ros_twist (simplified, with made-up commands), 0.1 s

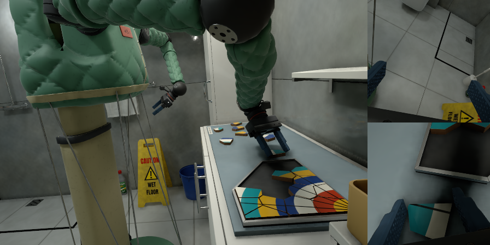R 669 -148 35, 35 -55 -75, -85 -53 0, 62. L 64 433 122, -82 -14 -55, -29 94 20, 110. Camera 515 -878 305, -20 96 -20, 98 18 -11

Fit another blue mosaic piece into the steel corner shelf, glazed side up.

right_twist: {linear: {x: -0.003, y: 0.006, z: 0.032}, angular: {x: 0.34, y: 0.06, z: -0.17}}
right_gripper: {position: 0.067}
left_twist: {linear: {x: 0.000, y: 0.000, z: 0.000}, angular: {x: 0.00, y: 0.00, z: 0.00}}
left_gripper: {position: 0.110}
